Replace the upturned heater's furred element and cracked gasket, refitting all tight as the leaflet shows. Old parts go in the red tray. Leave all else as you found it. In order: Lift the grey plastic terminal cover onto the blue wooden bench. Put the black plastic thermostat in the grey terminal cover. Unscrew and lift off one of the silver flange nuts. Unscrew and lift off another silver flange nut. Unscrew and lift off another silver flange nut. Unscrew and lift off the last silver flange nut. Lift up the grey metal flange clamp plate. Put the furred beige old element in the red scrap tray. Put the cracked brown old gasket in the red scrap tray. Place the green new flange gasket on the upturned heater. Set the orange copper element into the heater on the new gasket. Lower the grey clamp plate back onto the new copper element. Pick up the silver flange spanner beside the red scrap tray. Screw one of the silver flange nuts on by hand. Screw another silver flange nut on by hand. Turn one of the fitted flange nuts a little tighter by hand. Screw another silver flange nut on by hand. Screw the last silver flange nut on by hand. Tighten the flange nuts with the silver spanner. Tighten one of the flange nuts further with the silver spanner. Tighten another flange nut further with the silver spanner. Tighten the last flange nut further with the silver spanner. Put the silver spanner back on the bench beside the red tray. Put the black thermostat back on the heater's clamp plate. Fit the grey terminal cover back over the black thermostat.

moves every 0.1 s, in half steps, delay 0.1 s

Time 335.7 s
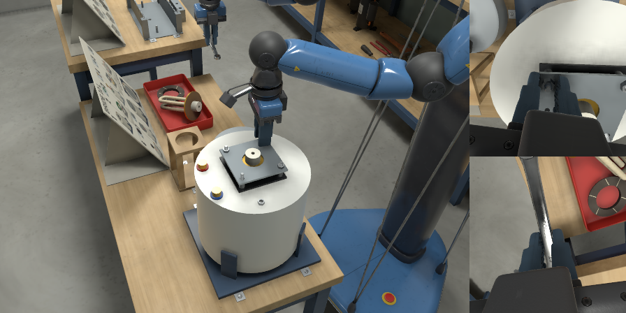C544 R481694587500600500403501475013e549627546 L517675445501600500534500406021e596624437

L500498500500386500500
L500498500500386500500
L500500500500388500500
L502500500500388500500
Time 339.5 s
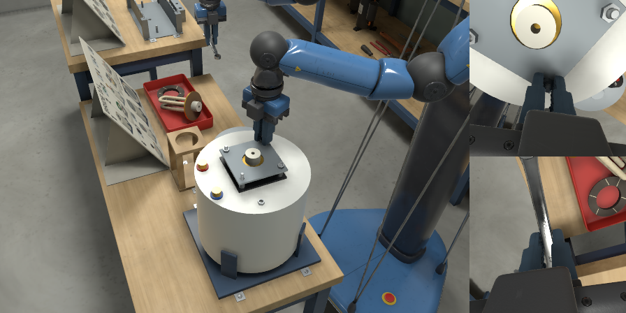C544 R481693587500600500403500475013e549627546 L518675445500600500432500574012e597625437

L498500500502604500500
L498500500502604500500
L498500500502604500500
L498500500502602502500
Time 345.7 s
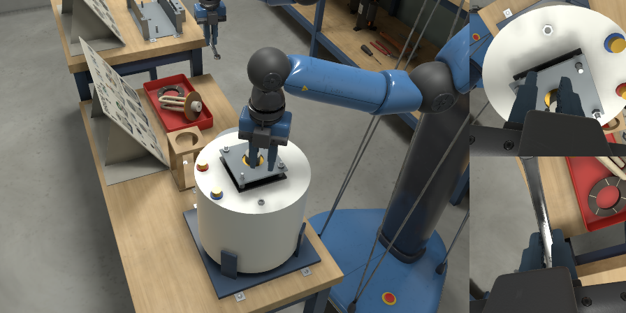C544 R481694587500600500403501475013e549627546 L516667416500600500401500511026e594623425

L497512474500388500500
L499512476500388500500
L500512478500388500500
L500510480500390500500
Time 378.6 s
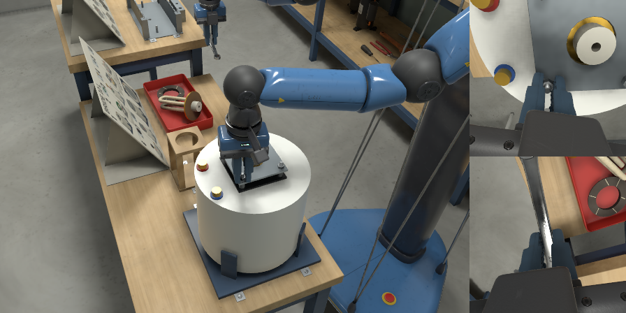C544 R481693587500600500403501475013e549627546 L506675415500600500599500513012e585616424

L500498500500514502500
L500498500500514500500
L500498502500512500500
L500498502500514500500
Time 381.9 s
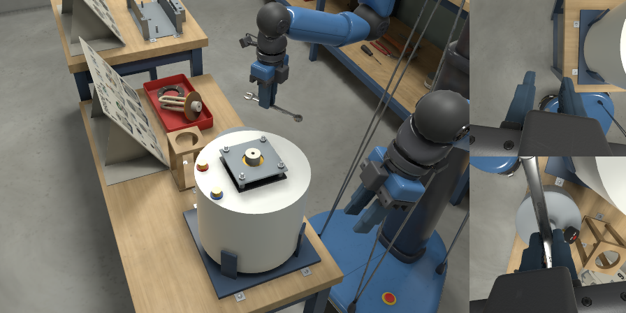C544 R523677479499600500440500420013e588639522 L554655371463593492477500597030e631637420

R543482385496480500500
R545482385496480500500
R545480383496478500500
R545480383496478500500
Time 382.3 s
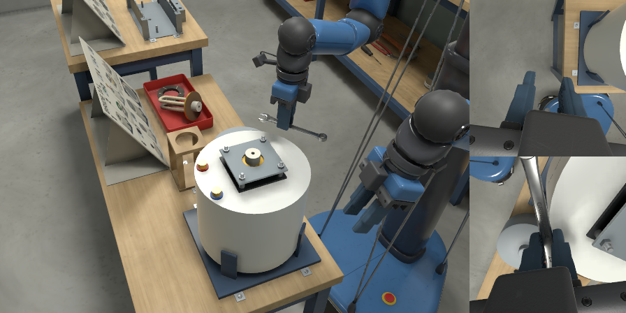C544 R532673454498600498454498411013e583639516 L553655371463593491477500597030e631637420

R545482383496480500500
R544484389498480498500
R540484397502480498500
R530492423502486498500
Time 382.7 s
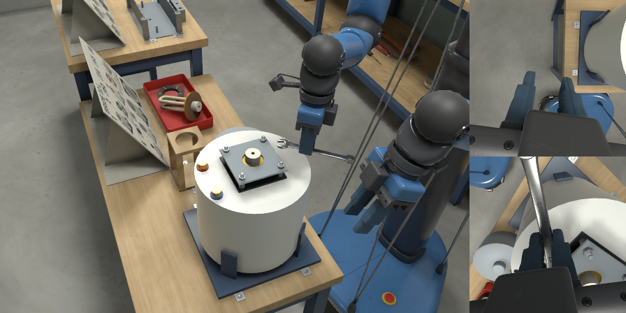C544 R542670429498600498468497405013e577636501 L553655371463593491477500597030e631637420

R521504452502492498500
R512522478
R504532494502498498500
R500524502
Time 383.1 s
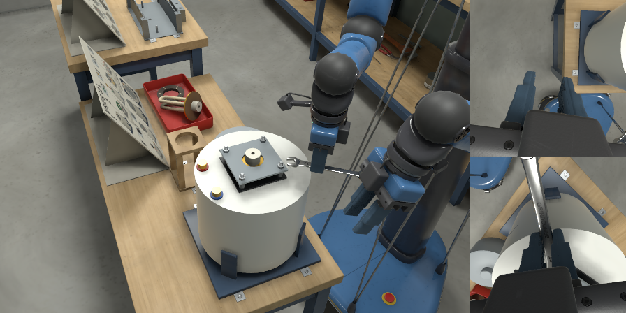C544 R546673420500600500473500404013e576633492 L553655371463593491477500597030e631637420

hold
hold
R502498498
hold
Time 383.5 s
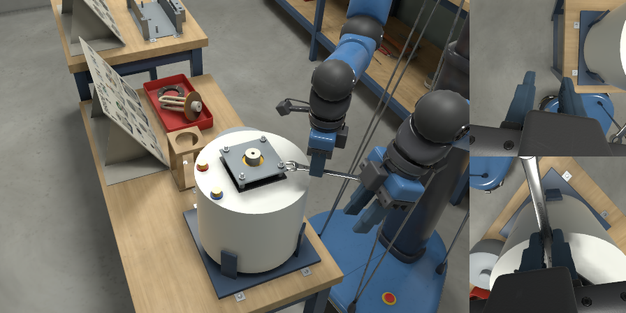C544 R546675420500600500474500403013e576633492 L553655371463593491477500597030e631637420

R496500502
R492502502500502500500
R492502502
R494500502
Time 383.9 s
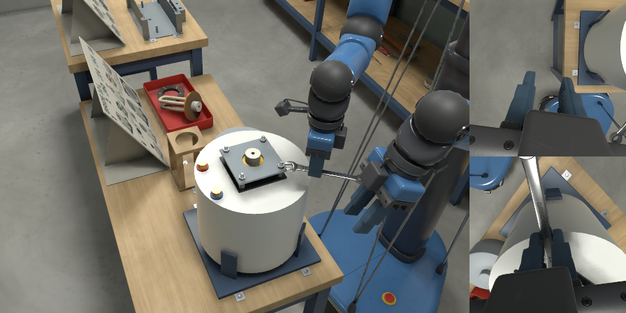C544 R545675420500600500473500404013e576633492 L553655371463593491477500597030e631637420

R494500498500504500500
R496500492500510500500
R496500488500514500500
R496500488500516500500
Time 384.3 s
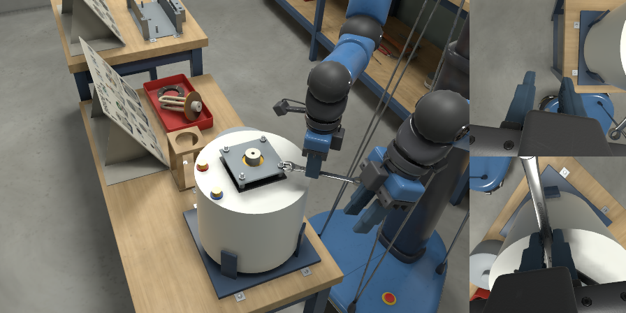C544 R544675419500600500468500405013e575632491 L553655371463593491477500597030e631637420

R496500488498516500500
R496500488498516500500
R496500488498518500500
R494500488500518500500
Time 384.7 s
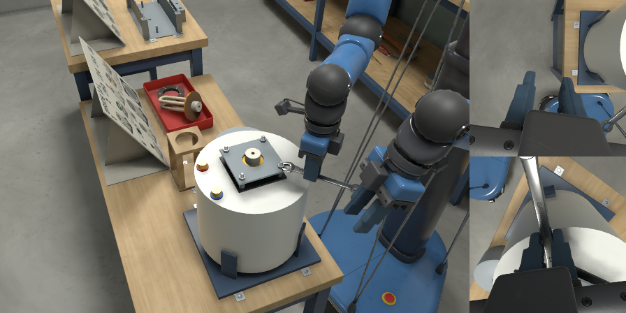C544 R543675417500600500455500411013e574632489 L553655371463593491477500597030e631637420

R494500490500518498500
R492500492498516500500
R490500494498514500500
R488500498500510500500
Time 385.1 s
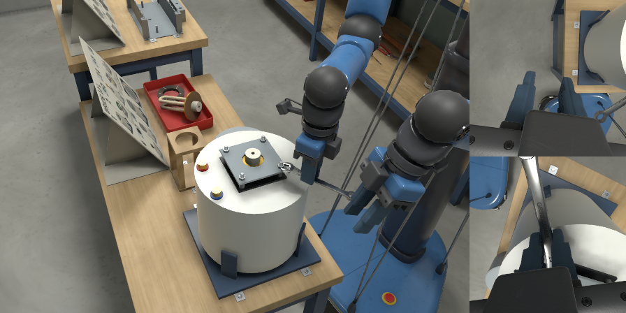C544 R541675415500600500443500418013e573631487 L554655371463593491477500597030e631637420

R488500500500506500500
R490500502
R490500504
hold
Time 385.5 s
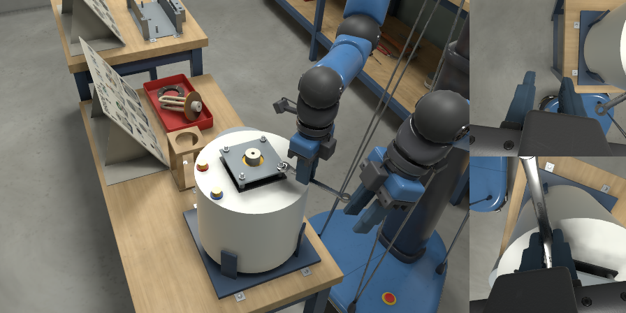C544 R539675416500600500440500420013e572630487 L553655371463593491477500597030e631637420

hold
hold
R498500498500504500500
R496500496500512500500
R494500494498518498500
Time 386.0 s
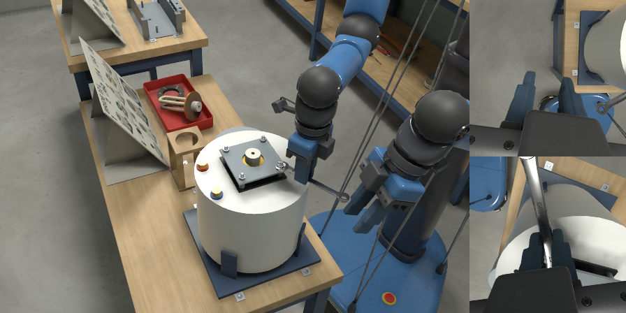C544 R538675416500600500439500421013e572630487 L553655371463593491477500597030e631637420

R492500492498522498500
R492500492500522500500
R492500492500522500500
R490500492500522500500
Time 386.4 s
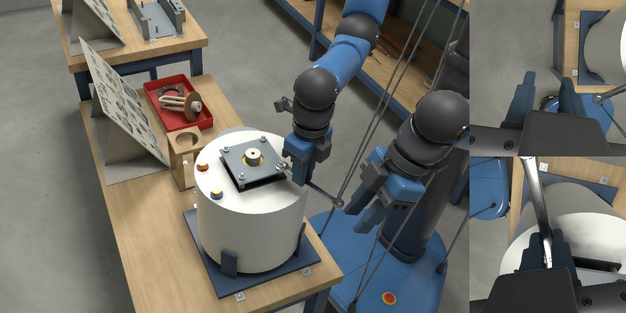C544 R537675414500600500428500431013e571629485 L554655371463593491477500597030e631637420

R490500494500522500500
R490500494500522500500
R490500494500522500500
R488500494500524500500
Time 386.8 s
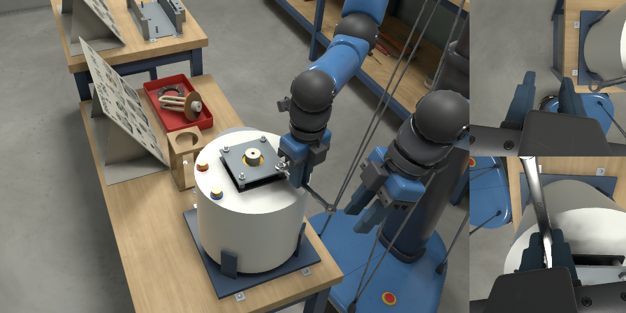C544 R535675413500600500418500443013e570628484 L554655371463593491477500597030e631637420

R488500494500524500500
R488500496500522500500
R488500496500522500500
R486500496500524500500
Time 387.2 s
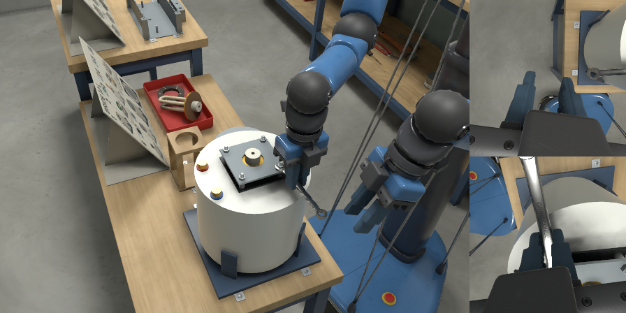C544 R534675411500600500410500457013e569627482 L554655371463593491477500597030e631637420

R486500496500524500500
R486500496500524500500
R486500496500526500500
R484500498500526500500
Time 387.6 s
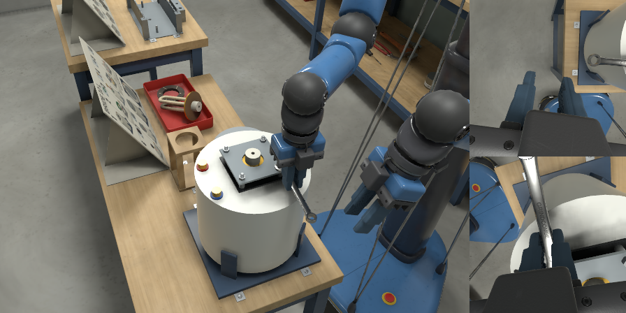C544 R532675411500600500404500471013e567626481 L554655371463593491477500597030e631637420

R484500498500524500500
R484500498500524500500
R484500500500526500500
R484500500500526500500
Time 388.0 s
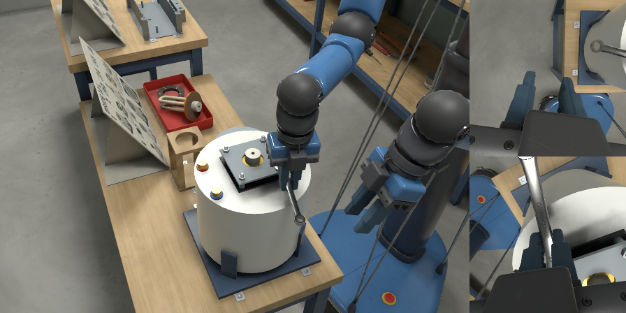C544 R529675410501600500401501487013e566625480 L554655371463593491477500597030e631637420

R484500500500526502500
R482500502500526502500
R482498502498528502500
R484498502498526502500
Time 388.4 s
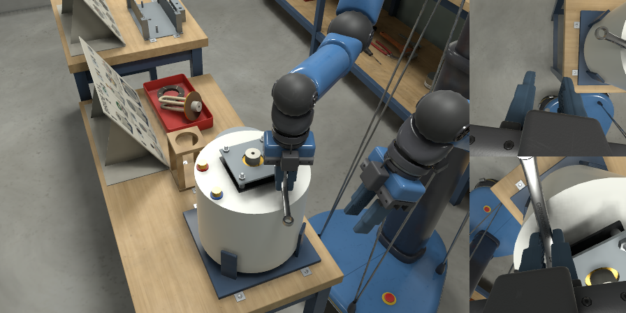C544 R527675410501600500400501502013e565625479 L554655371463593491477500597030e631637420

R486498502498520502500
R488498502498516502500
R488498504496514502500
R488498504496514502500
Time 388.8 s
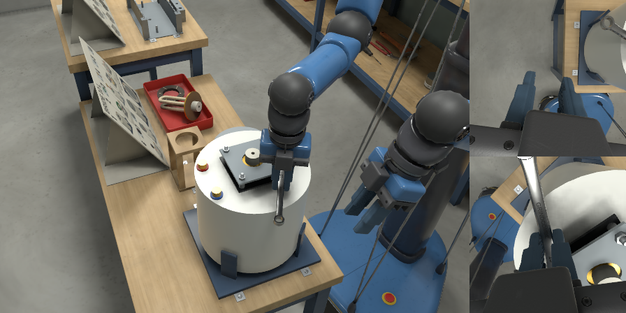C544 R526675410500600499401501513013e564625480 L554655371463593491477500597030e631637420

R488498504498514502500
R488498504498514502500
R488496504496514502500
R488496504496514502500
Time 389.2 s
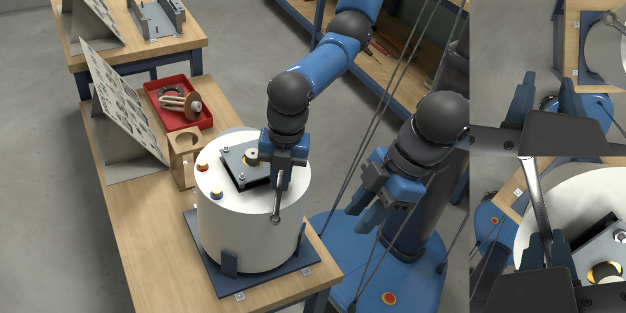C544 R525675410500600498402500518013e564625480 L554655370463593491477500597030e631637420

R488496504498514502500
R488496504498516502500
R488496506496516502500
R488496506496514502500
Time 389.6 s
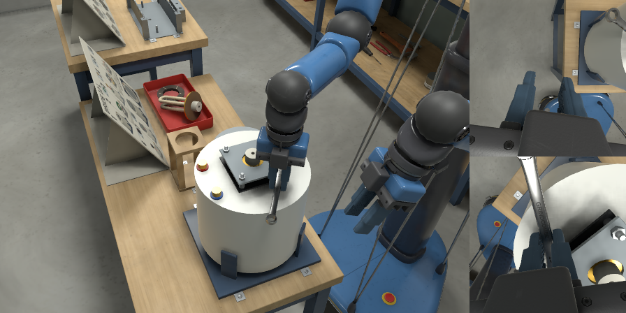C544 R524675410500600497403500523013e564625481 L554655370463593491477500597030e631637420

R488496506498514502500
R486496506498516502500
R486496506498516502500
R488496506498516502500
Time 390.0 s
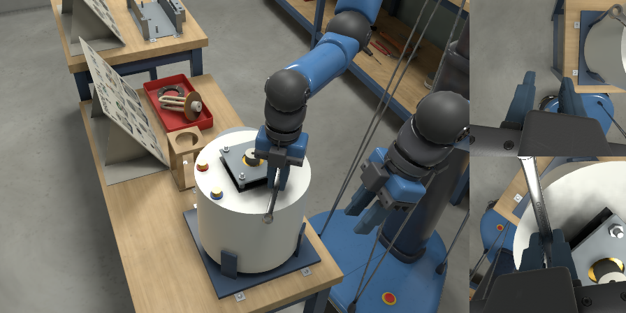C544 R524675410500600496404501528013e564625481 L554655370463593491477500597030e631637420

R486496506498516502500
R486496506498516502500
R488496506498516502500
R488496508498516502500
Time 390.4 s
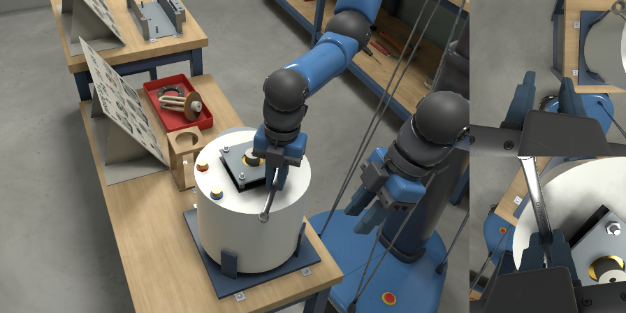C544 R523675410499600496406501533013e564625481 L554655370463593491477500597030e631637420

R486496508498516502500
R486496508500516502500
R486496508500516502500
R486496508500518502500
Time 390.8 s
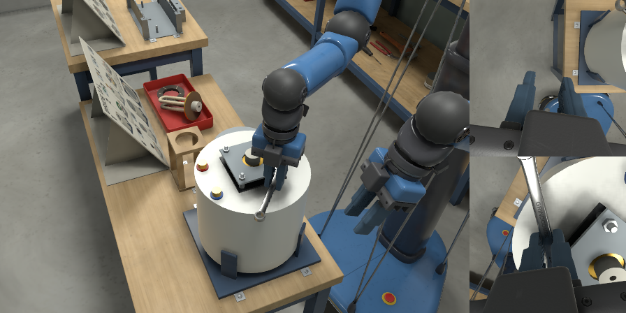C544 R522675410499600495407501538013e564625482 L554655370463593492477500597030e631637420

R484496510500524502500
R482496512500530502500
R480496514500532502500
R482496514500528502500
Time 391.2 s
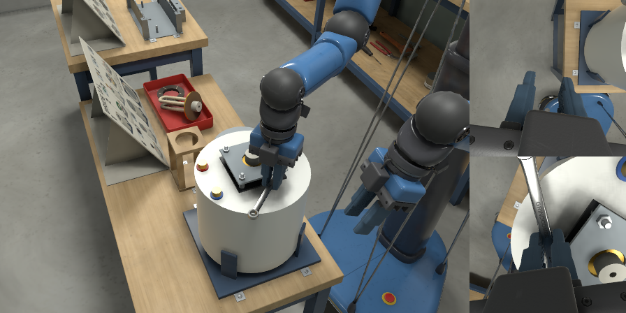C544 R521675411499600496412501547013e563625482 L554655370463593492477500597030e631637420

R486496512500522502500
R486496512500520502500
R488496512500520502500
R488496512500518502500
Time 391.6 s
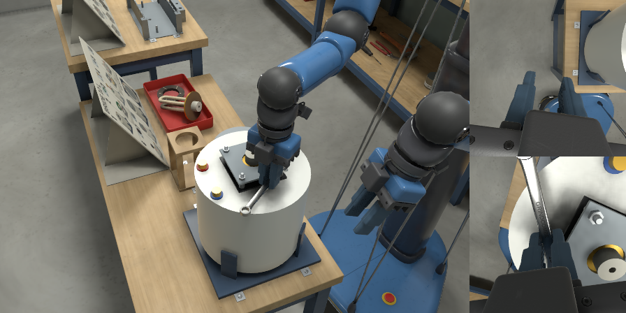C544 R520675412498600496417501556013e563625482 L554655370463593492477500597030e631637420

R488496512500518502500
R488496512500518502500
R488496512500518502500
R488496512500518502500
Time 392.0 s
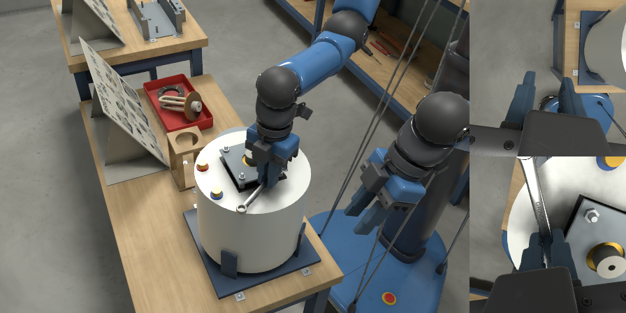C544 R519675412498600496420501561013e563625482 L554655370463593492477500597030e631637420

R488496514500518502500
R488496514500518502500
R488496514500518502500
R488496514500520502500
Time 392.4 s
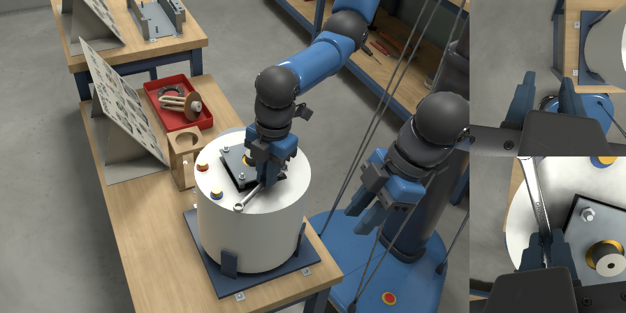C544 R519675412498600496424501565013e563626482 L554655370463593492477500597030e631637420

R486496516500526502500
R484496520502532502500
R484496520502534502500
R486496520502530502500
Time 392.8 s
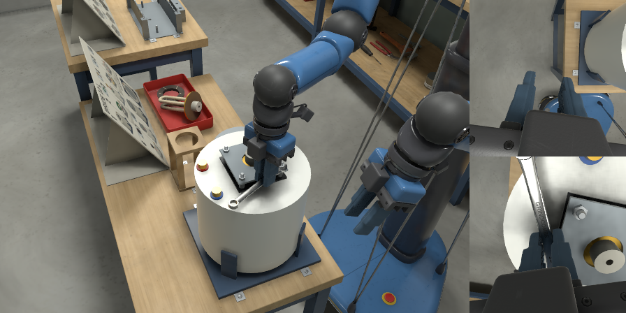C544 R517675413497600496431501572013e562626483 L554655370463593492477500597030e631637420

hold
hold
R500496506502496502500
R506496498502482502500
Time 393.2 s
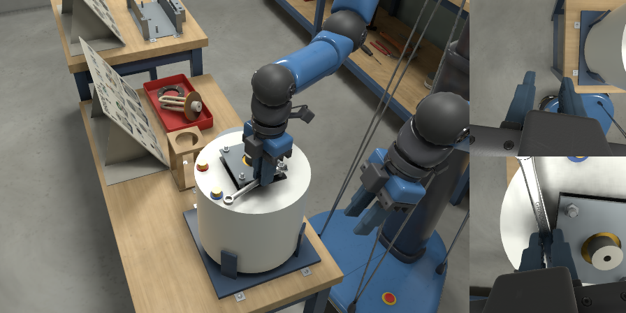C544 R517675414497600496437501577014e562626483 L554655370463593492477500597030e631637420

R506496496500484502500
R502496496
R498496496
R496496492502498500500
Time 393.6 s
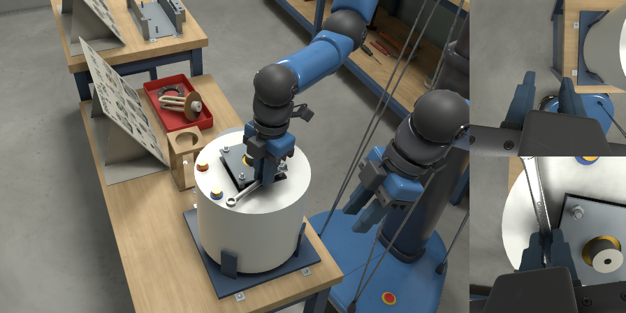C544 R517675413496600496430501572013e563625483 L553655371463593491477500597030e631637420

hold
hold
hold
hold
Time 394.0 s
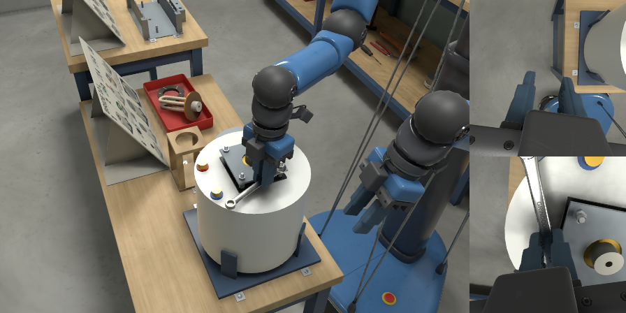C544 R517674412497600497430500571013e562624481 L553655371463593491477500597030e631637420

hold
hold
hold
R502498500
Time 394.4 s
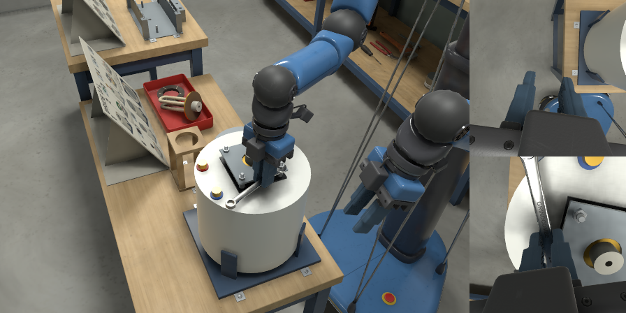C544 R517674412496600496430500571013e562625481 L553655371463593491477500597030e631637420

hold
hold
hold
R498498492
R496496486
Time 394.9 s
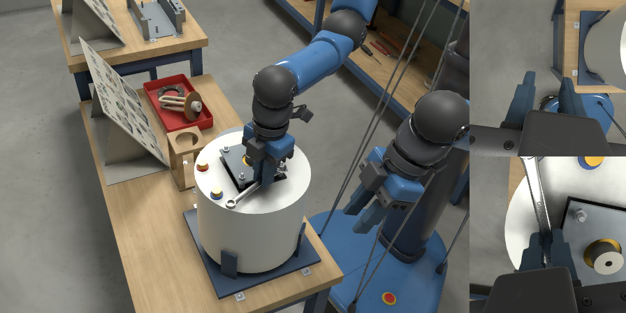C544 R517674412496600496429500571013e562625481 L553655371463593491477500597030e631637420

R496486490
R498478496
R496470500
R486470506500498500500
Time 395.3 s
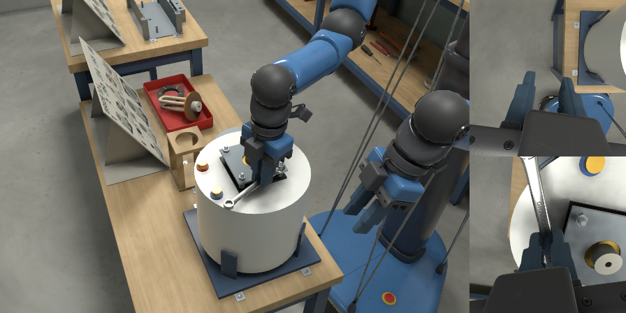C544 R516672410497600496430500571013e561623479 L553655371463593491477500597030e631637420

R458478515500486500500
R430490522502472500500
R409498526502462500500
R405504528500462500500
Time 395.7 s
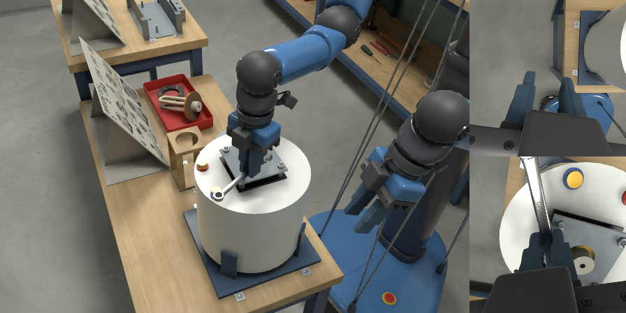C544 R507667413497600497422500563013e556621478 L554655371463593491477500597030e631637420

R426506522500474500500
R454512515500486500500
R480524506500494500500
R496532502
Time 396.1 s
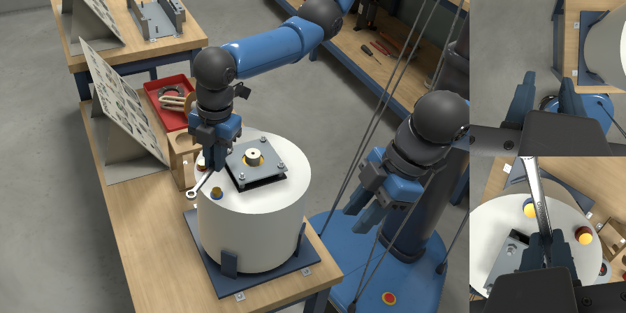C544 R490669418499600496411501545013e546615478 L553655371463593491477500597030e631637420

R502520500500500502500
R502506500
hold
hold
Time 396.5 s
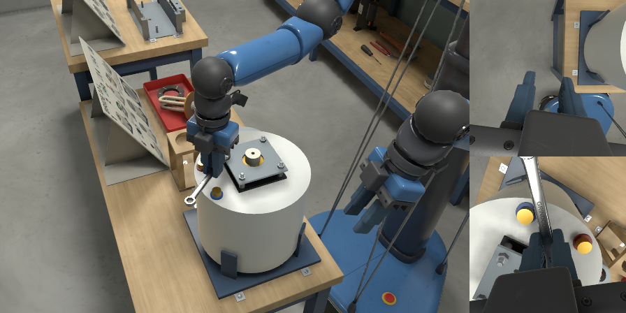C544 R490674418498600497410500544013e546615478 L553655371463593491477500597030e631637420

R502500502
R502502506500498500500
R504502508
R504502508500498500500
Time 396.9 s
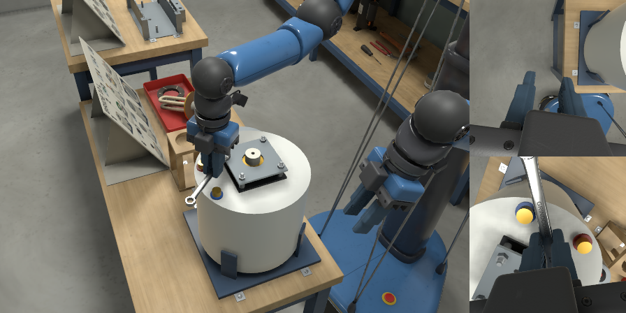C544 R490674419498600497410500544013e546616478 L553655371463593491477500597030e631637420

R500502506500502500500
R494500506502508500500
R492498506502510498500
R492500506502514498500
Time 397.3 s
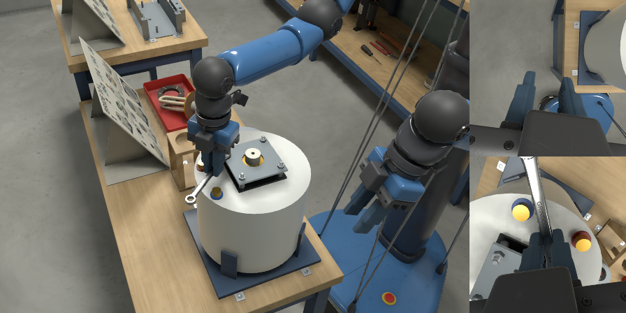C544 R490675420498600497411500546013e547616479 L553655371463593491477500597030e631637420

R490502506504516498500
R490500506504518500500
R490498508502518500500
R490500508500518500500
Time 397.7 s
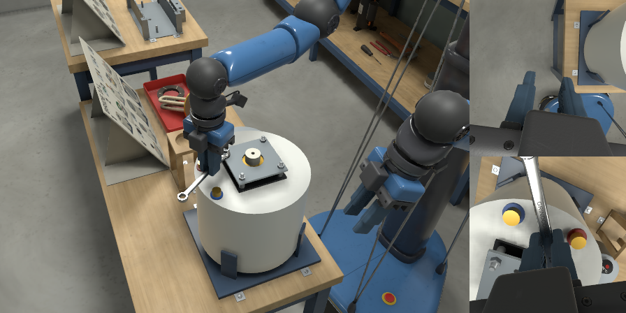C544 R488675421500600499418500557013e545614478 L553655371463593491477500597030e631637420

R492500510500518500500
R494498510502518500500
R494500510502516500500
R498500510500512500500
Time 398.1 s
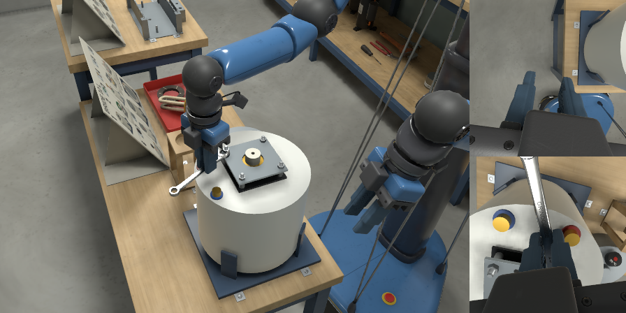C544 R486675423500600500427500568013e544614479 L553655371463593491477500597030e631637420

R502498512500508500500
R504498510500504500500
R504498508
R504500508
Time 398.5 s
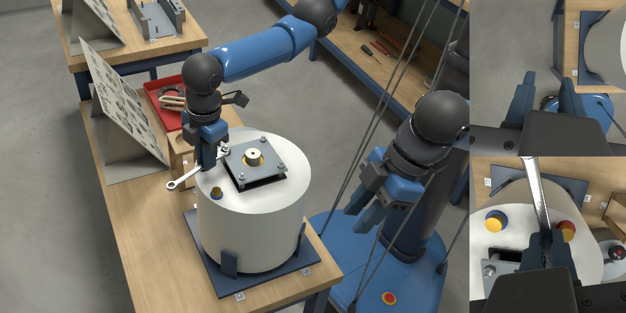C544 R486675425500600500432500573013e544615480 L553655371463593491477500597030e631637420

hold
R502500502
hold
hold
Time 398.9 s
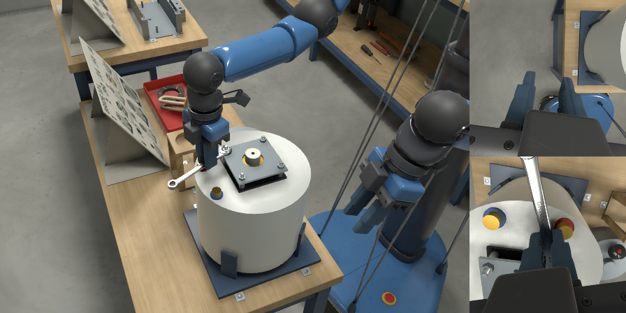C544 R487675426500600500432500574013e545616481 L553655371463593491477500597030e631637420

R500498504500504500500
R498498506500512500500
R496498510500518500500
R496498510500522500500
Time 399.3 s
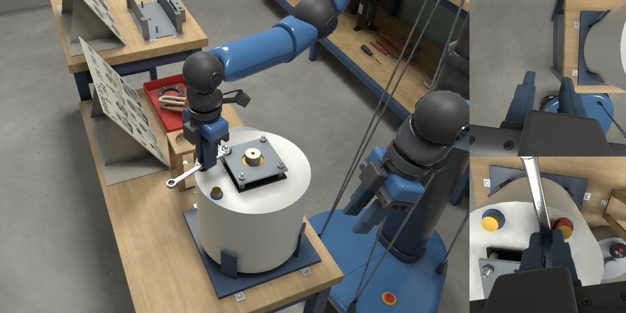C544 R486675426500600500435500576013e545616481 L553655371463593491477500597030e631637420

R494500512502526500500
R496500512502526500500
R496500512502524500500
R498500510502518500500
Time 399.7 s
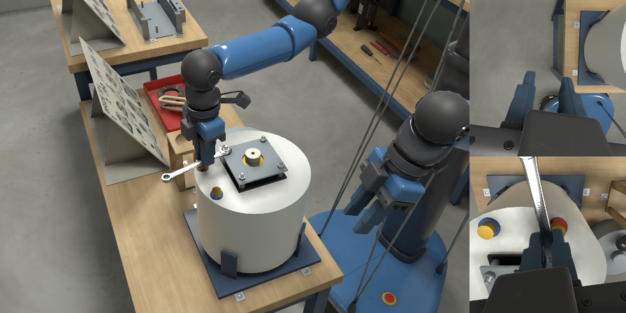C544 R485675428500600500447500585013e544617482 L553655371463593491477500597030e631637420

R498500510500514500500
R500500508500514498500
R500500508502514498500
R500500508502514500500
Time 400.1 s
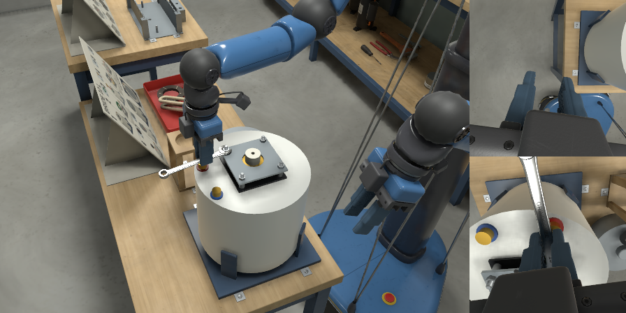C544 R485675429500600499453500588013e544617483 L553655370463593491477500597030e631637420

R500500510500514500500
R500500510500514500500
R500500510502512500500
R500500510502512500500
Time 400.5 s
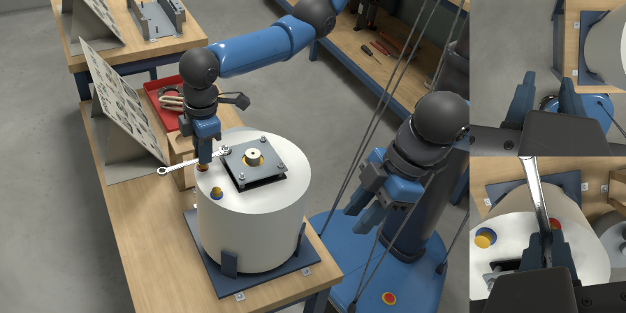C544 R484675429500600499458500591013e544617483 L553655370463593491477500597030e631637420

R500500510502514500500
R500500510502514500500
R500500512502516500500
R498500514502522500500
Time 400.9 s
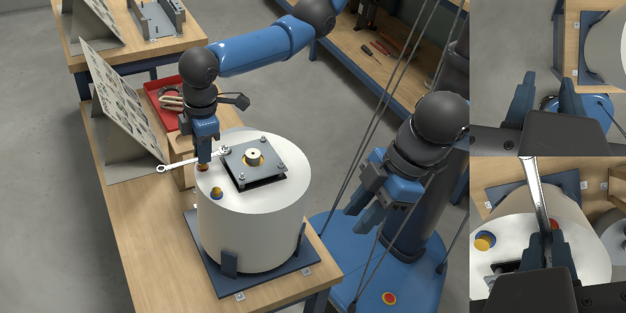C544 R484675430500600500463500593013e544617483 L553655370463593491477500597030e631637420

R498500516502526500500
R498500516500528500500
R500500518500528500500
R500500518502528500500
